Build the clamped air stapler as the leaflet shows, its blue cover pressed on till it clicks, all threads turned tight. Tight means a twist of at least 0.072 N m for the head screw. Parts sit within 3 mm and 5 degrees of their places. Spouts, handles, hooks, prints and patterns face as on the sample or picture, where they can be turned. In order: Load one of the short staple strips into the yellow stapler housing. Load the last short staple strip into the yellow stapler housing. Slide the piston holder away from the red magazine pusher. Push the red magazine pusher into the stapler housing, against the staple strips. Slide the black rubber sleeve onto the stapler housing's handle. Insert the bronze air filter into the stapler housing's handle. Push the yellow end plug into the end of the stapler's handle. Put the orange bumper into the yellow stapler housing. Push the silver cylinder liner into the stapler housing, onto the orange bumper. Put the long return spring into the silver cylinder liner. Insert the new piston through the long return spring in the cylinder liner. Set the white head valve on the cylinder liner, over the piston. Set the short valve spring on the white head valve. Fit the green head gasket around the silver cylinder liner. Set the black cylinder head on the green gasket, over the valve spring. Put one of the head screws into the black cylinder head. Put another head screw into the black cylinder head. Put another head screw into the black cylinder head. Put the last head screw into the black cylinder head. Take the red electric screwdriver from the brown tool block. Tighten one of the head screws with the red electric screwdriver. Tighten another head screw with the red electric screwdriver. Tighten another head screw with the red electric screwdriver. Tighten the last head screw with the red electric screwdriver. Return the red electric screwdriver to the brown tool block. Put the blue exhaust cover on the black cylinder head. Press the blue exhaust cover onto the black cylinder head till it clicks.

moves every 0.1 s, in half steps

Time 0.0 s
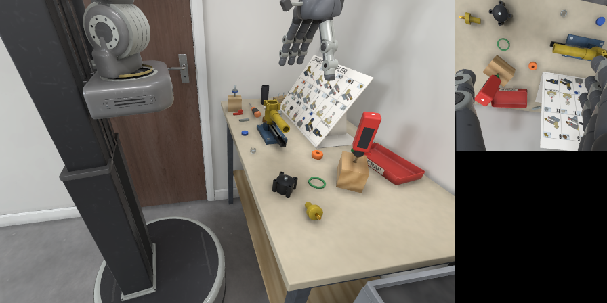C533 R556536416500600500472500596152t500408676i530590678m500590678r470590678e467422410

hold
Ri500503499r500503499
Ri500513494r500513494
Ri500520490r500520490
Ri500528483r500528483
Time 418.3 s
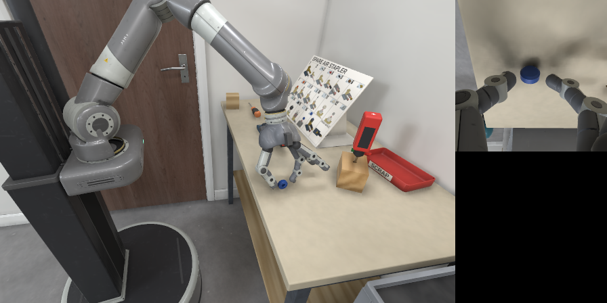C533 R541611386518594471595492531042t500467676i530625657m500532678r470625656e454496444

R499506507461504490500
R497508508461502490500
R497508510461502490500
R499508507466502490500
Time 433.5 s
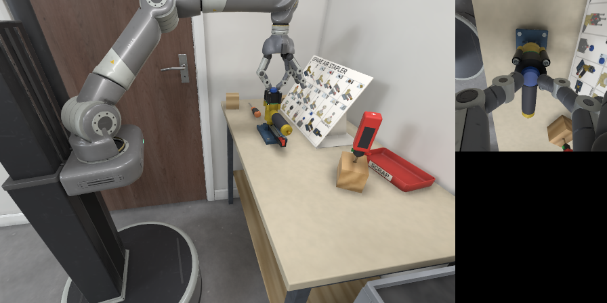C533 R546567476499600499599501515018t500478675i530611668m500519677r470607669e449504460

Rt500502500r500503498
Ri500501499m500496499
Rt500501500i500498502m500499500r500499500
Rt500499500i500497503m500501500r500498501
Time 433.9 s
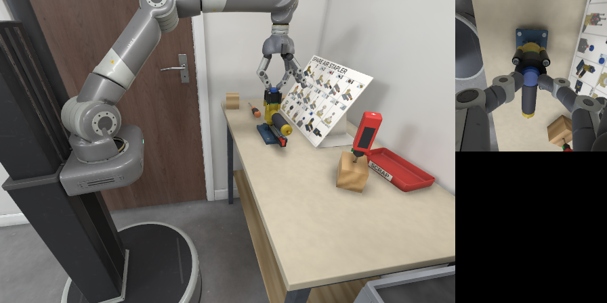C533 R546567476499600499599501515018t500478675i530614666m500519677r470609668e449504460

Rt500497500m500502500
Rt500496500m500503500
Rt500495500m500505500
Rt500497500
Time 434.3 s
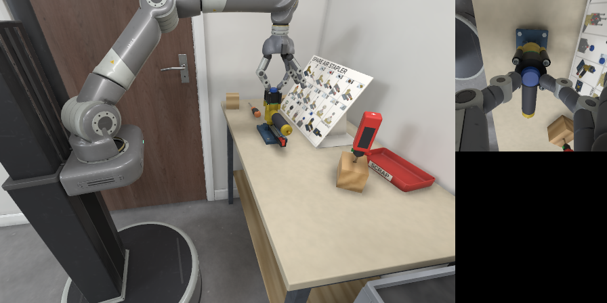C533 R546567476499600499599501515025t500474675i530610669m500522677r470607669e449504460

Ri500503498m500504500r500501500
Rt500498500i500509493m500503500r500509495
Ri500509493r500511493
R500496500t500495500i500506495m500505500r500512491
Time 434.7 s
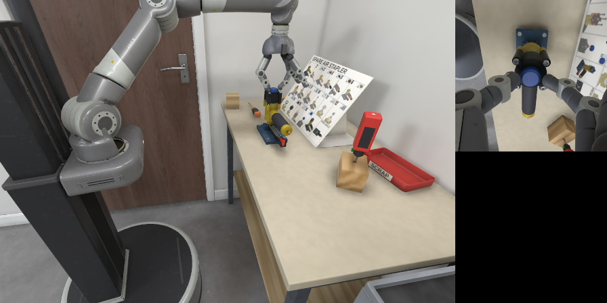C533 R546567476499600499599501515032t500472675i530614666m500527678r470617664e449504460

R500480500t500487501i500505496m500513501r500508493
R500462500t500479501i500505496m500520501r500506495
R494448496t500477500m500522500r500504497
R489442489t500483500i500505496
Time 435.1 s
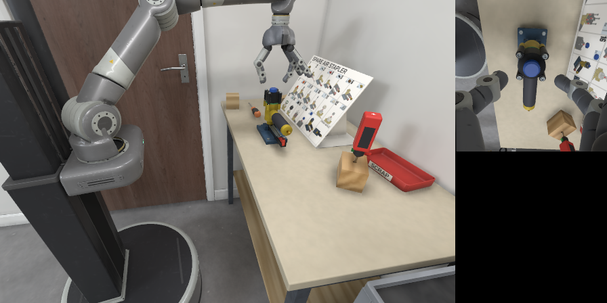C533 R545560476499600499599501515067t500455676i530617664m500544679r470624657e449502458

R474442478i500505496
R458446465i500505496r500501499
R442450452i500505495e439450477
R432454443i500504496e430446470
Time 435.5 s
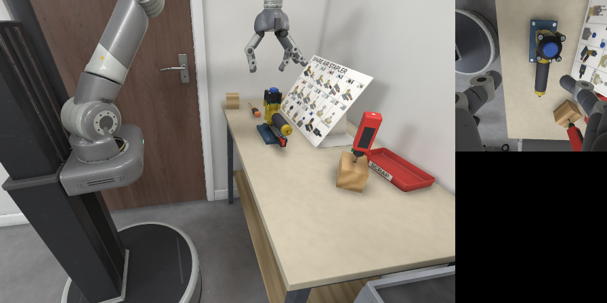C533 R535546467500600500599500515084t500445676i530621660m500552678r470623658e441493453

R435460444i500504496e433450462
R444466451i500503497e446460461
R460476464e462472470
R472484479e477482479
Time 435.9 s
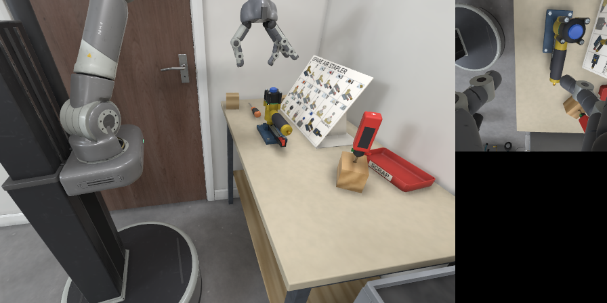C533 R524540457500600500599500515084t500445676i530619662m500552678r470623658e428484444

R487492488i500503497e489492489
Ri500503497e497500499
Ri500503497
Ri500507494
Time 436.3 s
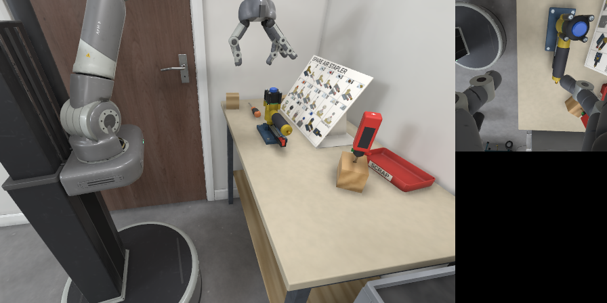C533 R523539456499600499599501515084t500445676i530617663m500552678r470623658e426483443

hold
Ri500508493
Ri500503497
hold
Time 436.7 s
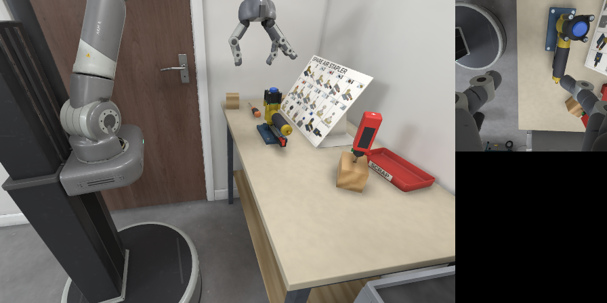C533 R523539456499600499599501515084t500445676i530624657m500552678r470623658e427483443

hold
hold
hold
hold
